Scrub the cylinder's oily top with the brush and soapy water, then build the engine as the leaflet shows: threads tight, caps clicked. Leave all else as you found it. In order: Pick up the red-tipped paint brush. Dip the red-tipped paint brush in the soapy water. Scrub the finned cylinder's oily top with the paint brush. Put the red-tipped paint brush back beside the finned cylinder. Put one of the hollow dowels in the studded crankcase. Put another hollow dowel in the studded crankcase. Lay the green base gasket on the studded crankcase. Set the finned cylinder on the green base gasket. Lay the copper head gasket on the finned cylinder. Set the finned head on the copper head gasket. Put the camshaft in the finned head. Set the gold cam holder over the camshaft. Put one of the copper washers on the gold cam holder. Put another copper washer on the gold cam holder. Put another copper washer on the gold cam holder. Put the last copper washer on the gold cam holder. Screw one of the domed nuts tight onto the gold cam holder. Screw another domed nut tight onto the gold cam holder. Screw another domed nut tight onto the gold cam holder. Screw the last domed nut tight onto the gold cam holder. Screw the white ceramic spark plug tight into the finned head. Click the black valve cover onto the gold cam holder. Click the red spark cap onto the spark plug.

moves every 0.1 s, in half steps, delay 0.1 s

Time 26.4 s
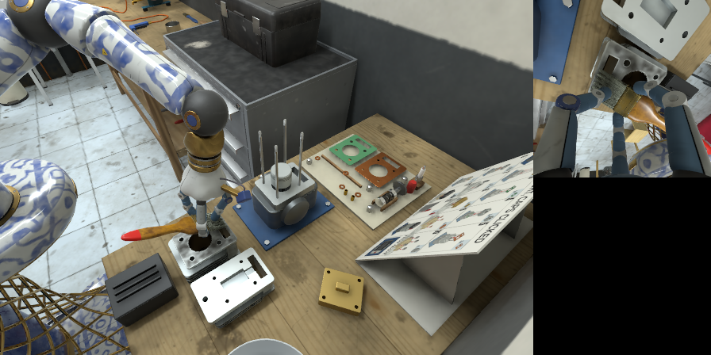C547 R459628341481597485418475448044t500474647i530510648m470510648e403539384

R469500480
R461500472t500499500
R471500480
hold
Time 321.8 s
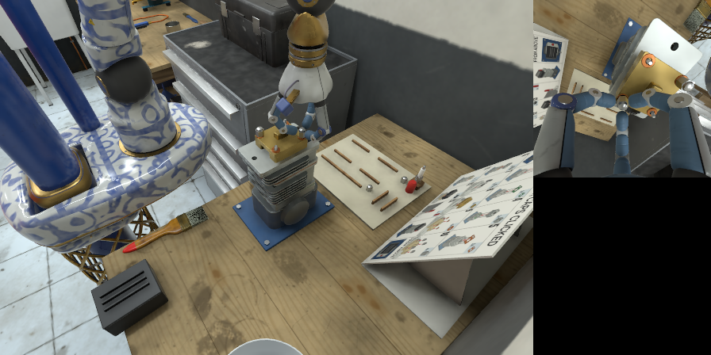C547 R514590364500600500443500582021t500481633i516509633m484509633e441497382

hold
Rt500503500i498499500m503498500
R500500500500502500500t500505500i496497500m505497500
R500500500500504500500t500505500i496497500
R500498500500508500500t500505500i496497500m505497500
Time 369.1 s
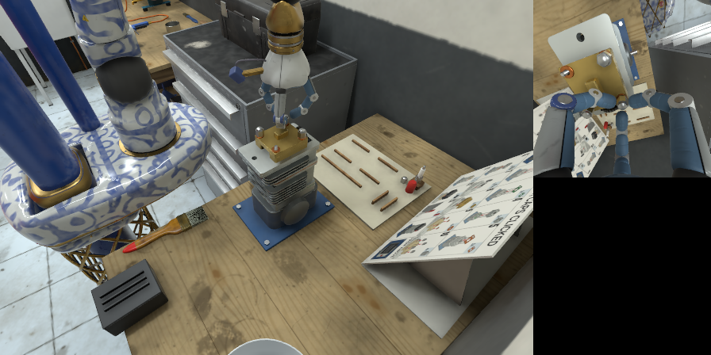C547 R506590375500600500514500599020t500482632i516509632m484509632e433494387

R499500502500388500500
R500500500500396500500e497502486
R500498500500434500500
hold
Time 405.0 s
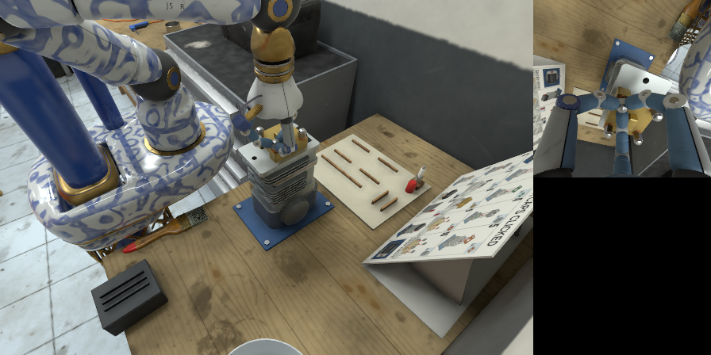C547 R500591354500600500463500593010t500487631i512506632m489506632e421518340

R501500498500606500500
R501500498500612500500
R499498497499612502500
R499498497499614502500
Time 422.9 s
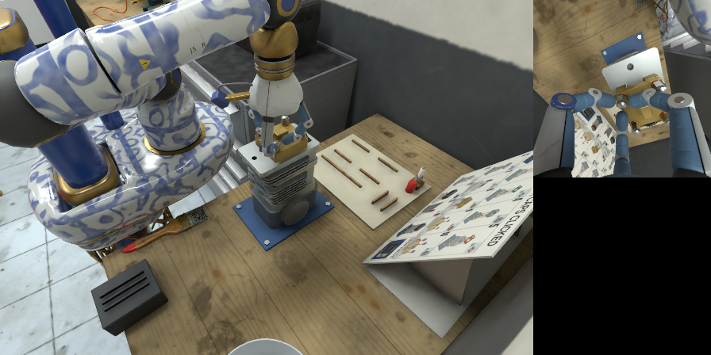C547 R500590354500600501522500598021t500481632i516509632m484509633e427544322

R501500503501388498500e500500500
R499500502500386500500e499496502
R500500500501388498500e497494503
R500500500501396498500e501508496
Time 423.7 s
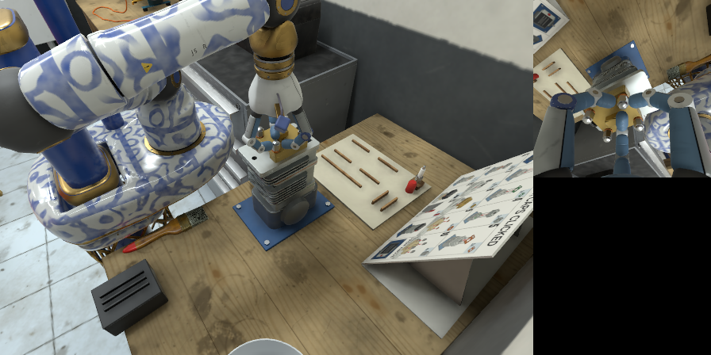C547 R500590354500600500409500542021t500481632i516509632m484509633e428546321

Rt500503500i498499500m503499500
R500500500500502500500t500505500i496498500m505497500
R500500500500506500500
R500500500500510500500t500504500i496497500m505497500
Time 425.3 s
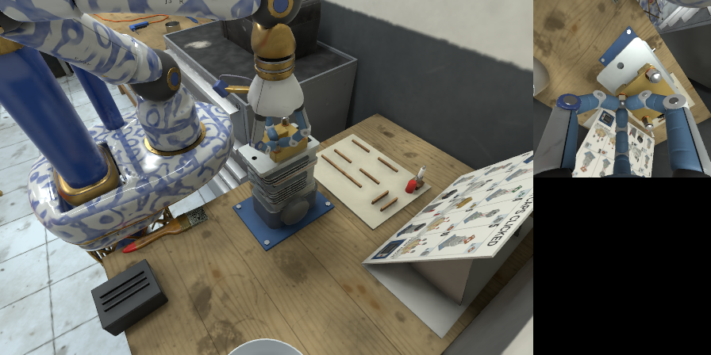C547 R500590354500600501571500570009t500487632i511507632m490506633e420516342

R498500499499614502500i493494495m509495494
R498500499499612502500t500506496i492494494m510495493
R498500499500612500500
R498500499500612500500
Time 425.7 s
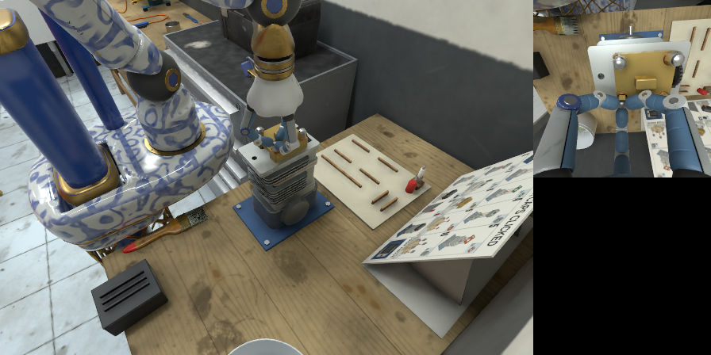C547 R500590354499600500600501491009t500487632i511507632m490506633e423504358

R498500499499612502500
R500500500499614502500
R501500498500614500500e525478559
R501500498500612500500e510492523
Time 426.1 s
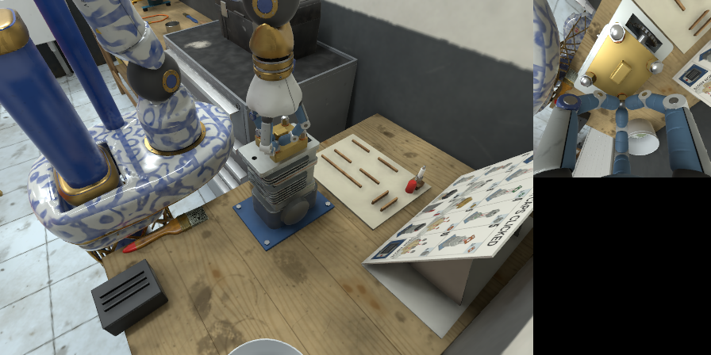C547 R500590354500600500558501419009t500487632i511507632m490505633e428496375

R501500498501612503500e501500503
R500500500501612503500e499502497
R502500501499612502500e500500500
R503500499500612500500e500498500
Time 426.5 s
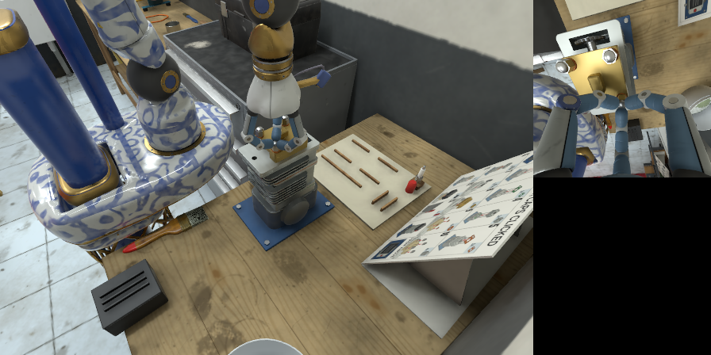C547 R500590354500600501476501403009t500487632i511506632m490505633e429495378

R503500499500604500500e499500497
R503500499500564500500
R503500499500522500500
hold
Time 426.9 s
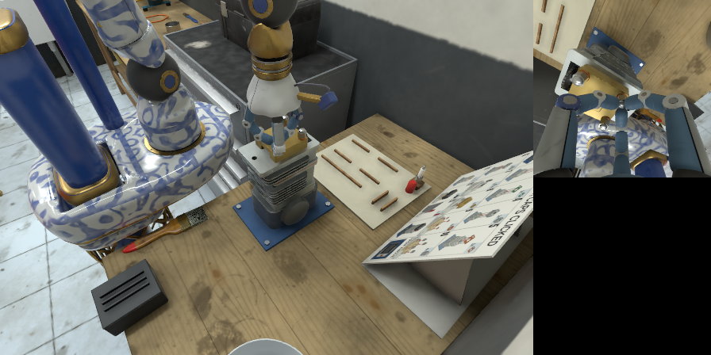C547 R500590355500600500418501443009t500487632i511506632m490505633e430494379

Ri493494494
Rt500505497i495495496m507497495
Rt500502499i498498499m503499499
R503500497500494500500t500499500i501500500m499500500
R501500498500486500500t500498500i501501500m499501500
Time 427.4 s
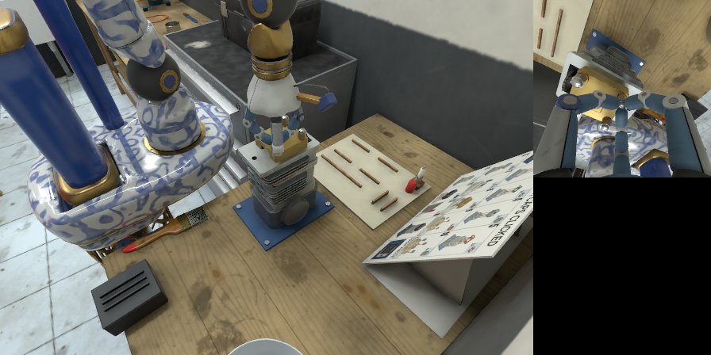C547 R500590355500600500418501443009t500487632i511506632m489505633e430494379

R501500498500472500500t500497500i503502500m499501500e490508477
R500500500500438500500t500497500i503502500m498502500
R500500500500404500500t500496500i504502500m496503500
R499500502500390500500t500498500m497502500e471536418
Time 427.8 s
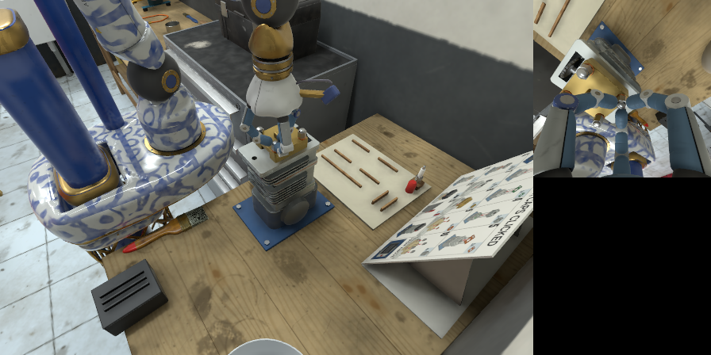C547 R500590354500600500442500418015t500484632i514508632m487506633e427496374

R499500502501388498500m497502500
R500500500501388498500
R502500501501388498500
R502502501500388500500e492554426
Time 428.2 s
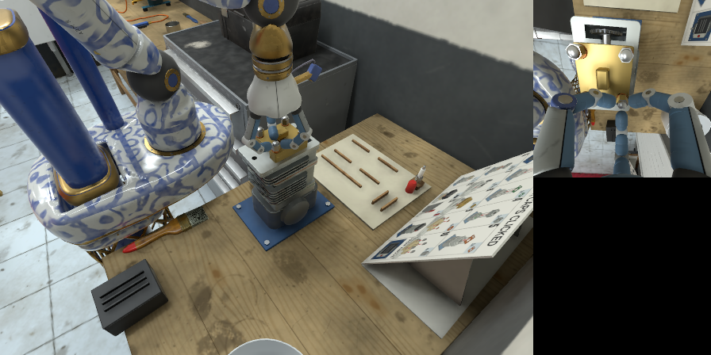C547 R500590354500600501524501403021t500482632i516509632m484509633e422505356

R500500500498388499500
R500500500501390498500
R500500500501388498500e504560439
R500500500500388500500
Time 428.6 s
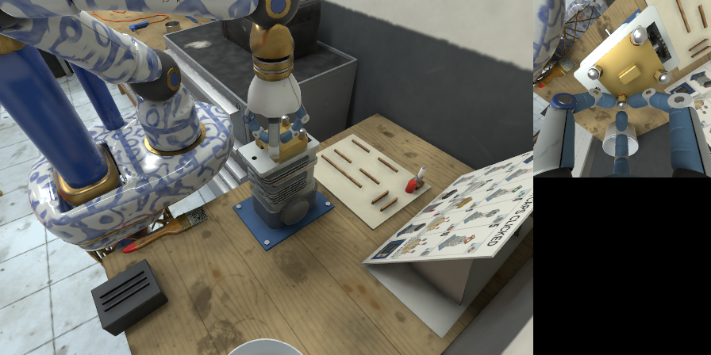C547 R500590354500600501589500454021t500482632i516509632m483509633e420517341

R502500501500388500500
R502500501498388499500e516562453
R500500500499388497500
R500500500501388498500
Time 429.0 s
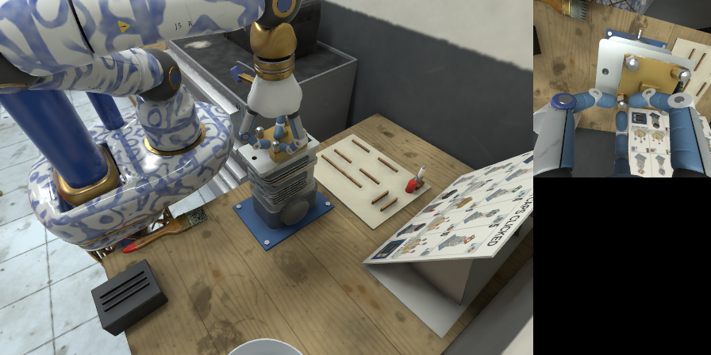C547 R500590354500600500593500538021t500482632i516509632m483509633e423531330

R501500503500388500500
R501500503500388500500e527556470
R500500500498388499500e517534483
R500502500498388499500e503502499
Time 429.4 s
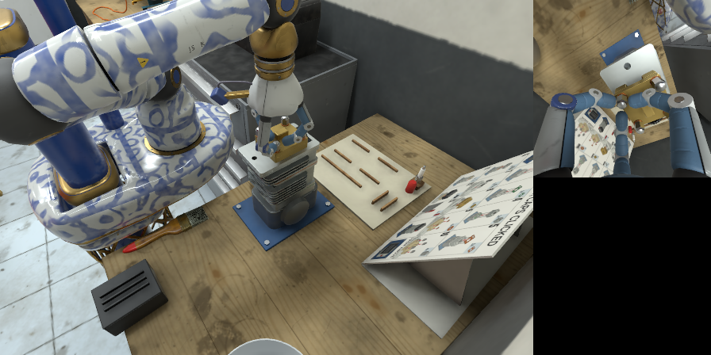C547 R500590354500600500522500598021t500482632i516509632m483509633e427545322

R501500503501388498500e499496502
R501500503501388498500e501504498
R500500500501388498500e500500500
R499500502501388498500e497498501
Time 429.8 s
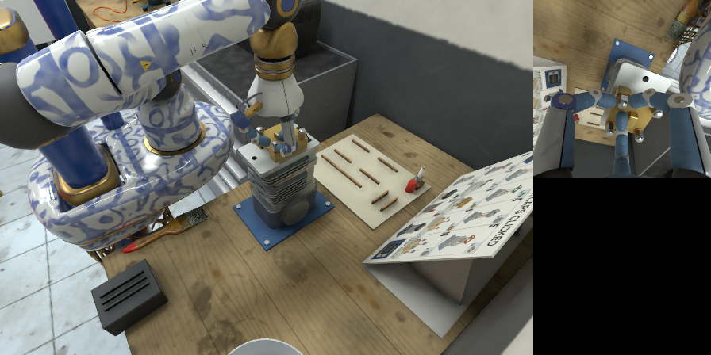C547 R501590354500600500450500586021t500482632i516509632m483509633e428545322

R499498502499396497500e501504498
R500498500498436499500
R500500500500478500500
hold
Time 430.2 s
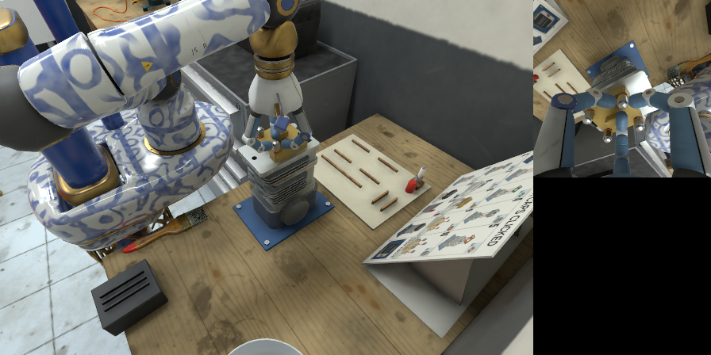C547 R500590354500600500409500542021t500482632i516509632m483509633e428545321

hold
R500500500500502500500t500503500i498499500m503499499
R500500500500504500500t500505500i496498500m505498499
R500500500500510500500t500505500
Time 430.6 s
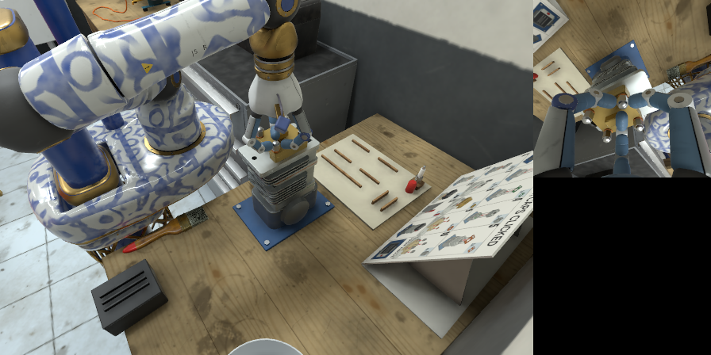C547 R500590354500600500410500543018t500484632i515509632m485508633e428546321

R500500500500520500500t500504500i496498500m504498500
R500500500499556502500t500504500i496498500m504498500
R500500500499592502500t500499500i501500500m504498500
R500500500499610502500t500500499i499500500m501500500
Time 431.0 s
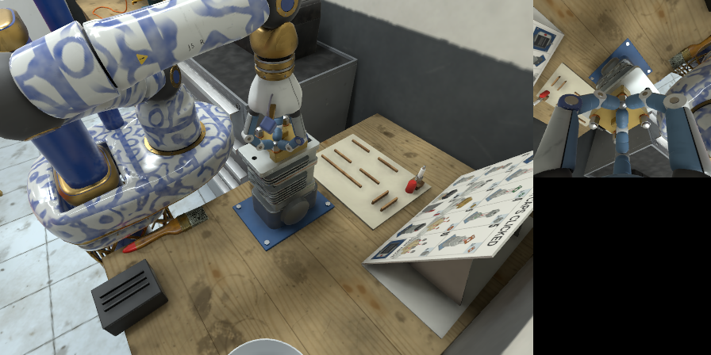C547 R500590354500600500427500569010t500488633i512507633m489506633e427542323

R498500499500614500500t500503498i495498497m503498497
R499500497500614500500t500504498i494497497m503498497
R498500499501612503500m504497497
R500500500501612503500t500504497m505497496
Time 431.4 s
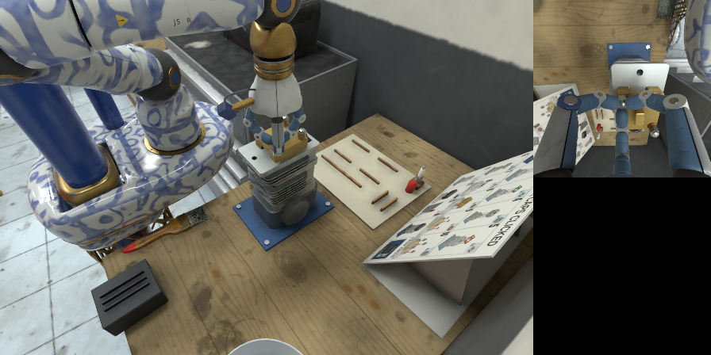C547 R500590354500600500504500600010t500487633i511507633m489506633e422529331

R500500500499614502500t500505497i495496496m506497496
R500500500500612500500m507497495
R500500500500612500500t500506497i494495495m508496495
R501500498499614502500t500506496m509496494e504450562
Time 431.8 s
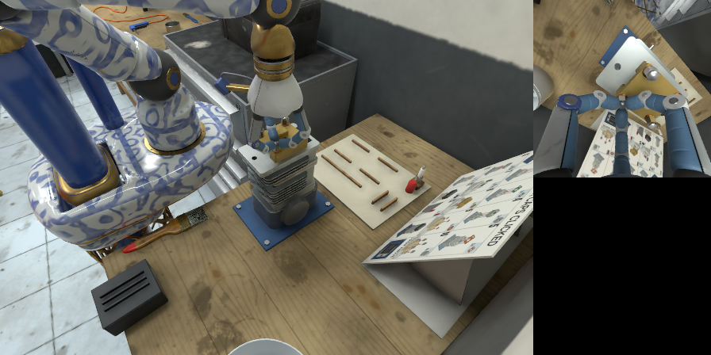C547 R500590354500600501578500562009t500488632i511507632m489506632e421515343

R501500498499614502500t500506496i493494494
R501500498499612502500
R498500499499612502500
R498500499500612500500
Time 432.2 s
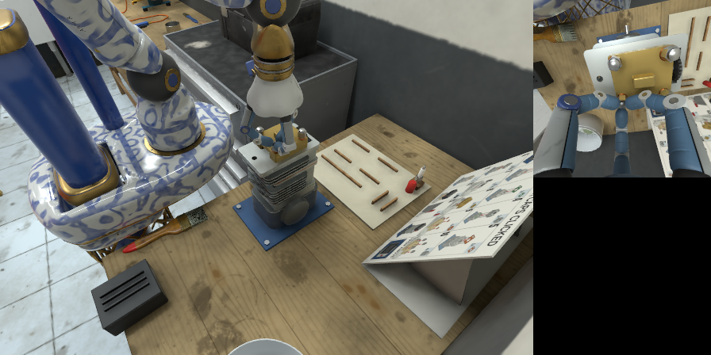C547 R500590354499600500598501481009t500488632i511507632m489506632e423504358

R501500498500612500500
R501500498499614502500
R501500498499612502500e526478561
R501500498500612500500e511490528
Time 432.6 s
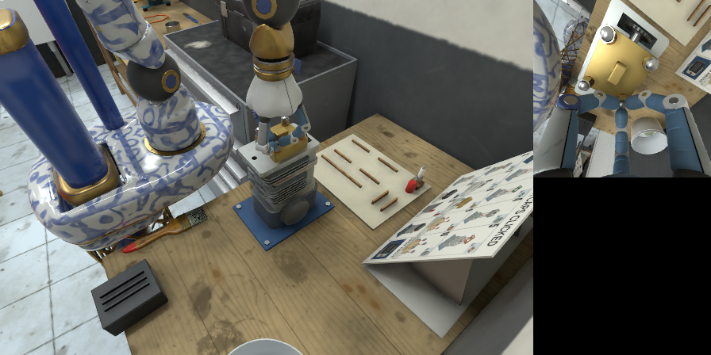C547 R500590355499600500549501413009t500487632i511507632m489505632e428496375

R501500498500612500500e499498502
R501500498500612500500e499500497
R501500498501612503500e500500500
R501500498501612503500e501500498
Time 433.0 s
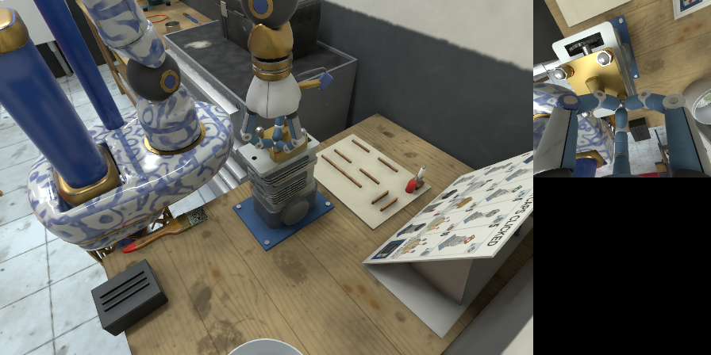C547 R500590355500600500466500406009t500487632i511506632m489505632e430494379

R503500499499604502500e499502497
R501500498500564500500i493494495m509497494
R501500498500522500500
hold
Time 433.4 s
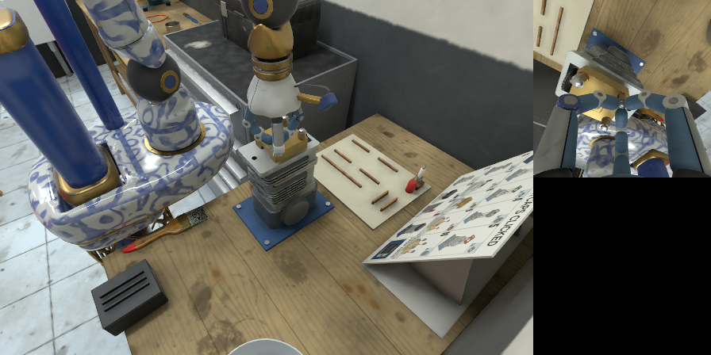C547 R500590355500600501418500443009t500487632i511506632m489505632e430495379

hold
Rt500505497i495495496m507498495
R501500498500494500500t500502499i498498499m503499499
R501500498500486500500t500499500i501500500m499500500
R501500498500472500500t500498500i501501500m499501500
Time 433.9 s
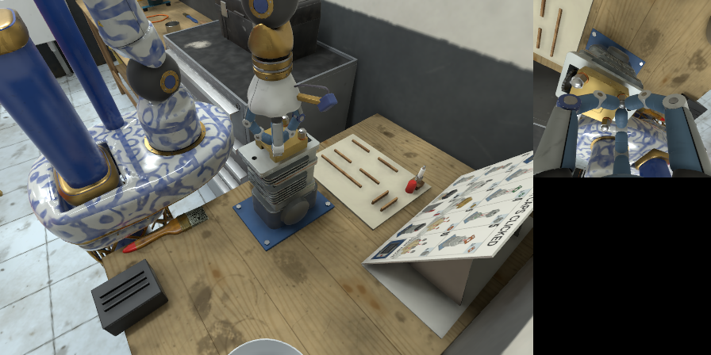C547 R500590355500600500418500442009t500487632i511506632m489505632e430494379

R501500498500438500500t500497500i502502500m498501500
R500500500500402500500t500497500i503502500m498502500e469528424
R499500502501388498500m498502500
R500500500501386498500t500498500i502501500m498502500
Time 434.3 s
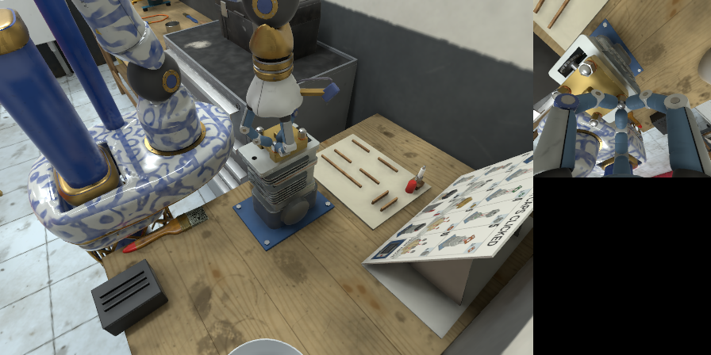C547 R500590354500600500452500413014t500484633i513508632m487506632e426498370

R500500500500386500500t500499500
R502498501500386500500m499501500
R500498500501386498500e489556423
R500500500501386498500
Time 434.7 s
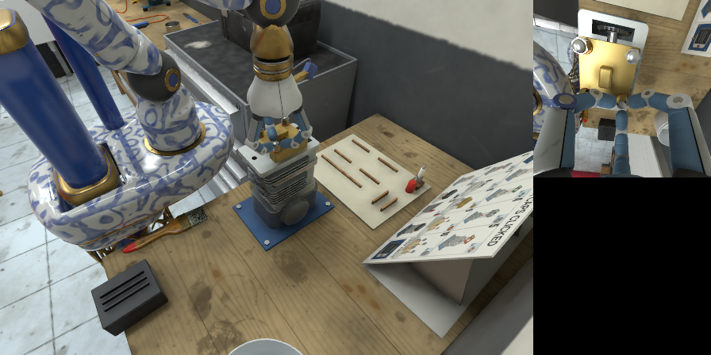C547 R500590354500600500536500407018t500483632i515509632m485508632e421507353

R500500500500386500500
R501500503500386500500e506560440
R501500503501386498500
R500500500501386498500
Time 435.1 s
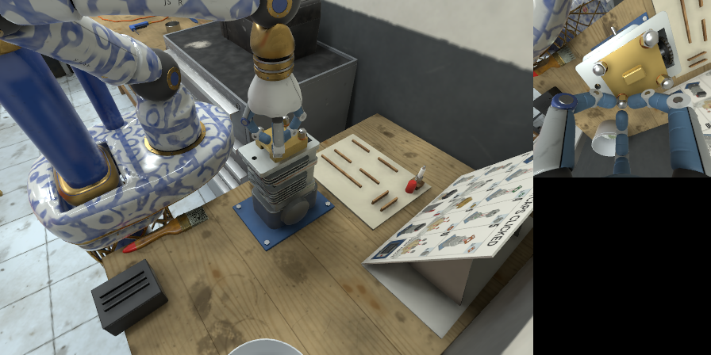C547 R500590354500600501595501467019t500483633i515509632m485508633e421521338

R500500500498386499500e516560453
R502500501498394499500
R502500501500436500500
R500500500500478500500
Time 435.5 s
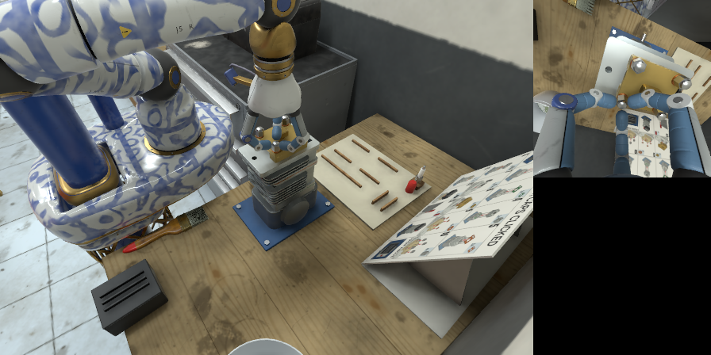C547 R500590354500600500587500549019t500483633i515509632m485508633e423534328

hold
hold
Rt500503500i498499500m503499500
R499502502500504500500t500505500i496498500m504498500
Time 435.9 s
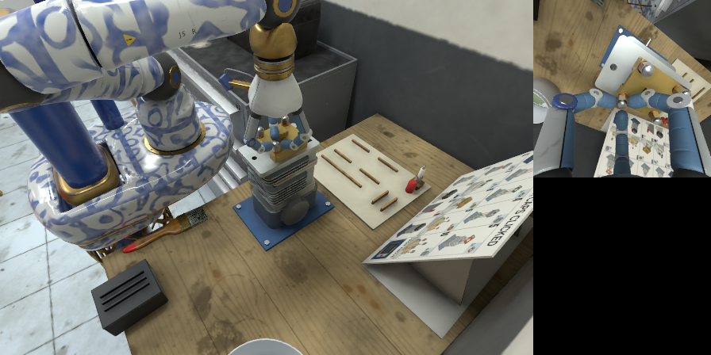C547 R500590354500600500582500558018t500483633i515509632m485508633e424535327

R500504500500506500500t500505500m504498500
R500502500500514500500t500504500i496497500m504497500
R500500500499548502500t500499500i499499500m504498500
R500502500499582502500t500503498i495497497m505497497e490460526
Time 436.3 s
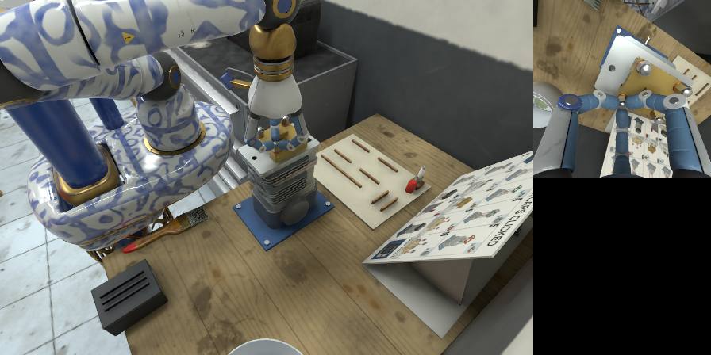C547 R500590354500600500587500549010t500487633i512507633m489506633e423534327

R500502500500598500500m504497496
R498502499502602501500
R500502500501602503500t500504497i493498496m504496496
R500502500499600502500t500505497i492498495m505494495e495450547
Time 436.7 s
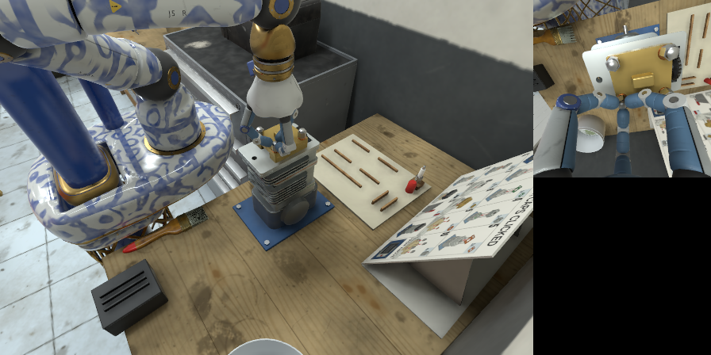C547 R500590354499600501598501478011t500487633i513505633m489508633e421524335

R500502500500600500500i491499495m505493495
R498502499500602500500t500506497i491499495m506492495
R500502500499602502500e502452556
R500502500499598502500t500506496i490497494m507493495
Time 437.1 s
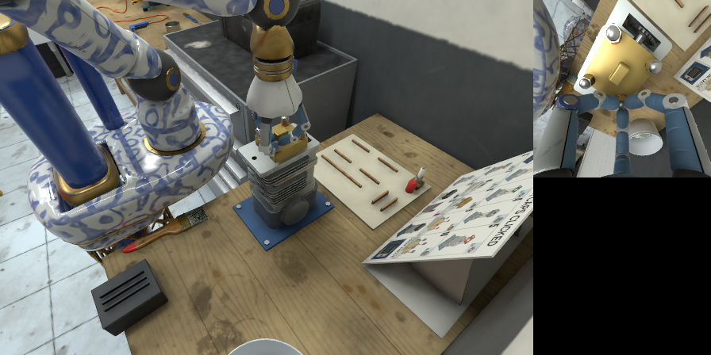C547 R500590354500600500556500417010t500487632i512506632m490507632e421512346

R500502500500586500500
R500502500500572500500t500507495i489497493m508492493
R500502500500558500500t500508495i487497492m509490492
R500502500500550500500
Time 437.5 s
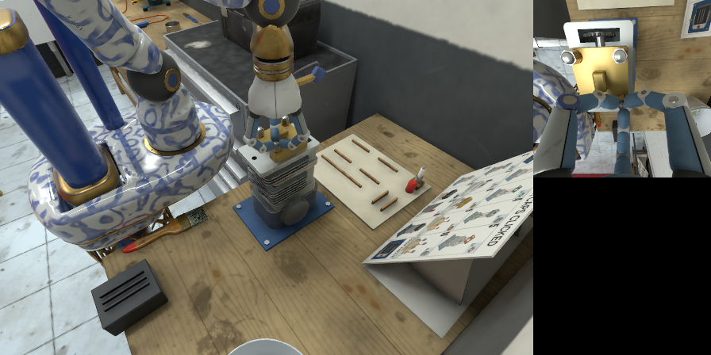C547 R500590354500600500499500400011t500486633i513504632m490509632e422504358

R500502500500544500500t500510494i484499491m509487491e508486524
R500502500500540500500t500510493i483500490m509485490
R498502499500538500500t500511493i482500489m510484489
R498502499500534500500t500511492i481501488m510483488
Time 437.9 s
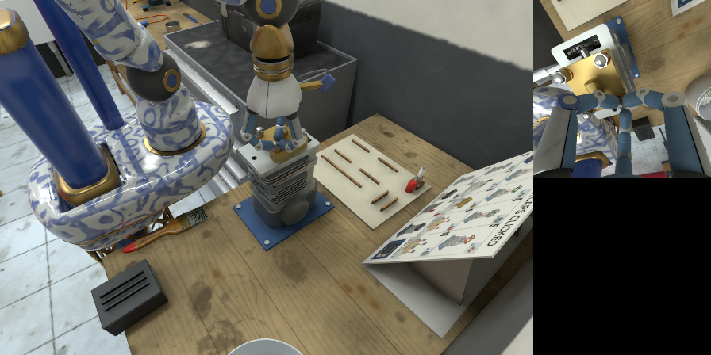C547 R500590354500600500467500405012t500486633i514502632m490511632e424500364

R498502499500522500500t500512492i480502488m510481488
Rt500512491i479502487m510480487
hold
Rt500514490i486492488m510479486
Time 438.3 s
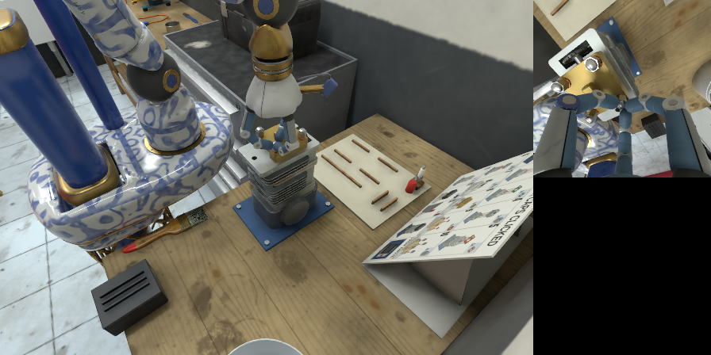C547 R500590354500600500455500411011t500486633i507510631m491511632e425498368

Rt500512492i490492491m511485488
Rt500504498i497497498m503495497
Rt500499500i501500500m499500500
Ri501501500m499501500
Rt500497500i502501500m498501500
Rt500497500i503502500m497502500
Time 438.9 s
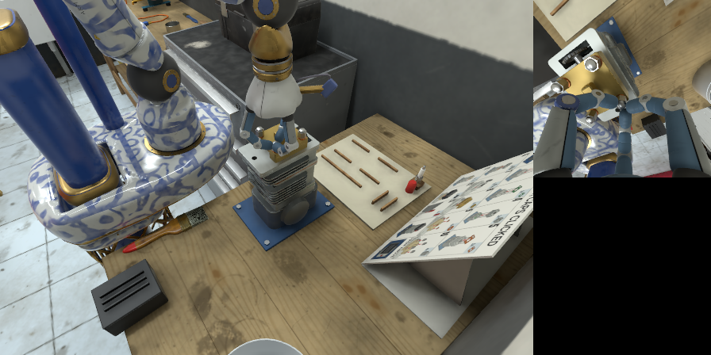C547 R500590354500600500455500411013t500485633i507511631m491511632e425499368

Rt500497500i505501500m496501500
Rt500499500i505499501m496499500
Ri505498501m496498500
hold
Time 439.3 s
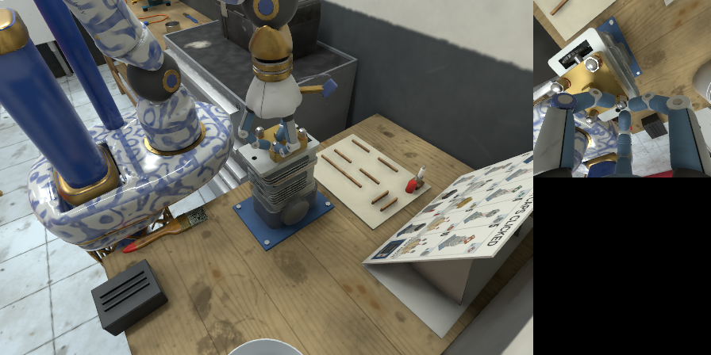C547 R500590354500600500455500411019t500482633i512511632m487511632e425498368

Rm499498500
Ri501499500m499499500
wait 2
R500482500
R500464500
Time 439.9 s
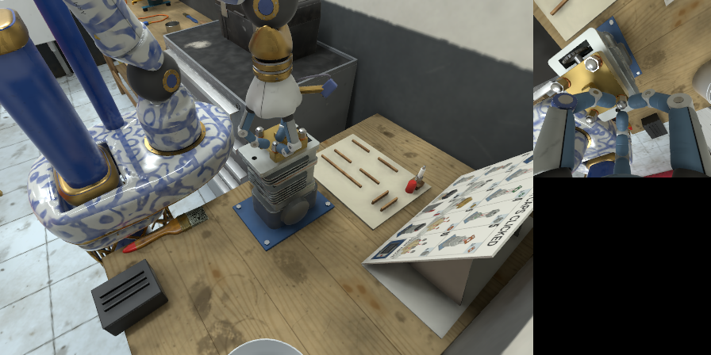C547 R500590354500600500455500410020t500482633i515509632m484509632e425498368

R500458500
R502462501e487506489
R502476501e491508484
hold
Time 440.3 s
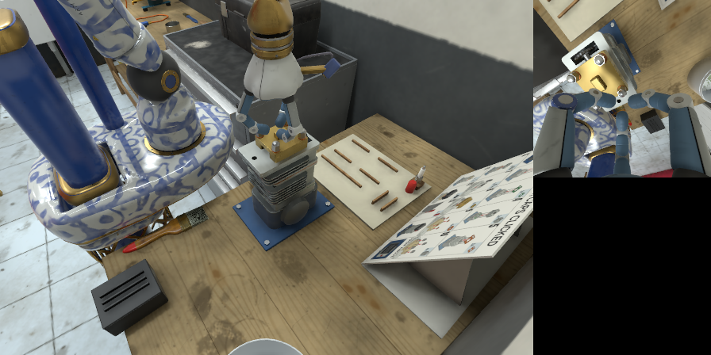C547 R500581354500600500455500411020t500482633i515509632m484509632e422499368

hold
R500500500
hold
B500494499
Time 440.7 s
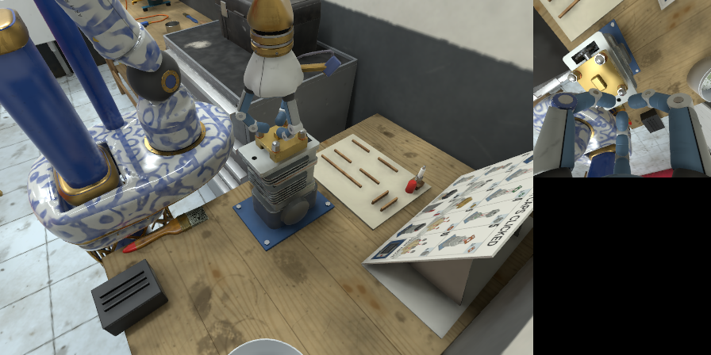C547 R500581354500600500455500411020t500482633i515509632m484509632e422499367

B500485498
B500481498
B500485498
hold
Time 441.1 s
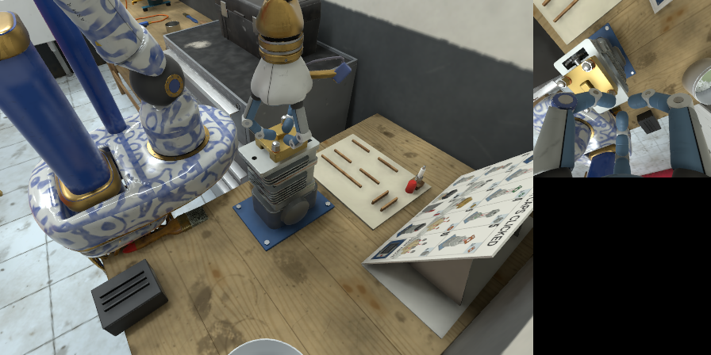C547 R504581348500600500455500411020t500482633i515509632m484509632e424499363

hold
hold
hold
hold
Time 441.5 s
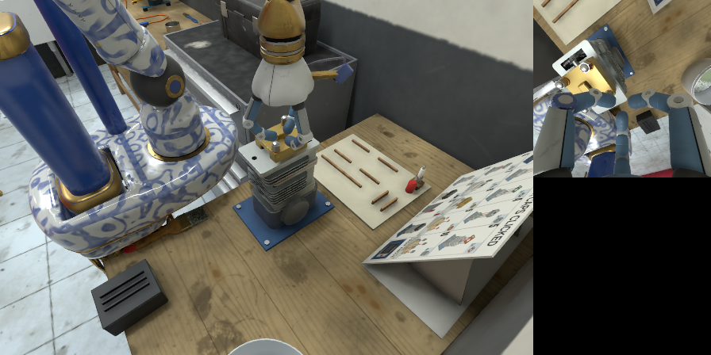C547 R504581348500600500455500411020t500482633i515509632m484509632e425499361

hold
R521500508500486500500
R544504515500470500500
R568518524500452500500
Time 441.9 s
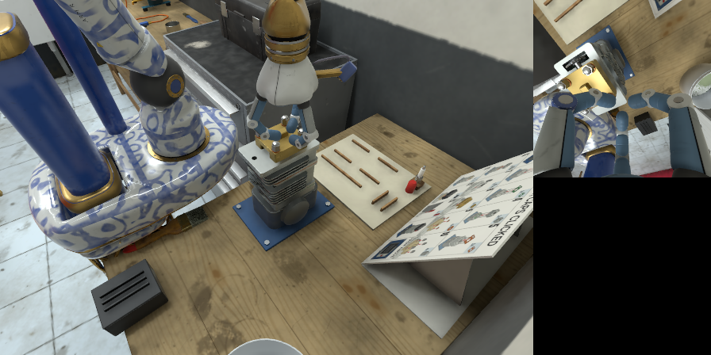C547 R507581349500600500462500408020t500482633i515509632m484509632e427499361

R585528530500440500500e580520453
R592536533499434497500e589534440
R597540533499432497500e596546440
R596542535501432498500e602554447
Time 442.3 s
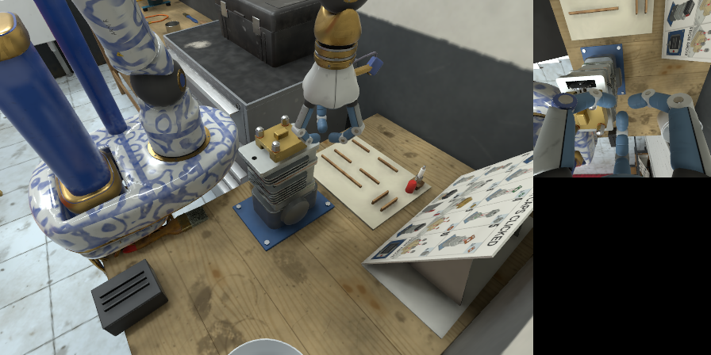C547 R525588356500600500506500400020t500482633i515509632m484509632e444504351

R597546537501432498500e604560456
R598548535499432497500e604564469
R596548535499430497500e601568481
R596548535500430496500e599572493
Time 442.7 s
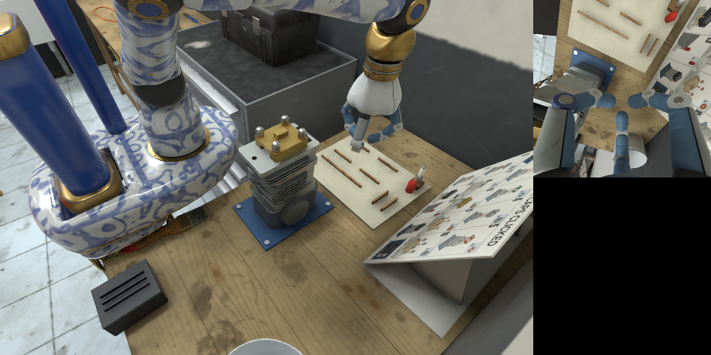C547 R546598363499600500555501416020t500482633i515509632m484509632e467517342

R598548535500432496500e597574505
R598550535500432496500
R596552535501432498500
R596552535501432498500
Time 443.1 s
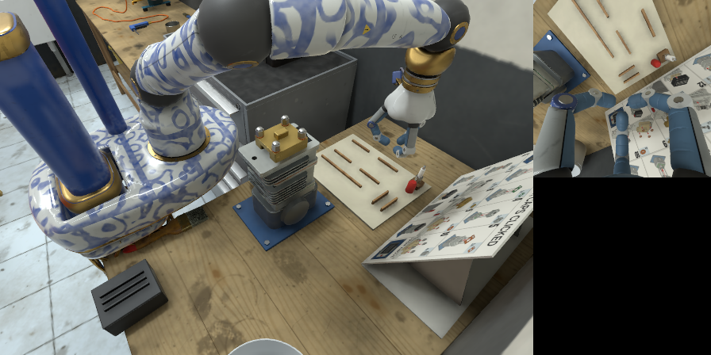C547 R568608371499600500589501455020t500482633i515509632m484509632e489533343

R597554533500432496500e581580550
R593556531500434496500e574582558
R584554528500442496500e566574568
R562546522499456497500e545560560
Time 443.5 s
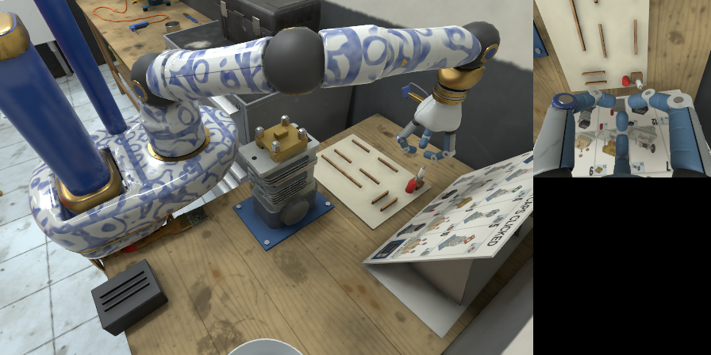C547 R588620378499600501600501503020t500482633i515509632m484509632e508551355

R540534513499472497500e529542543
R520520503500486496500
hold
hold
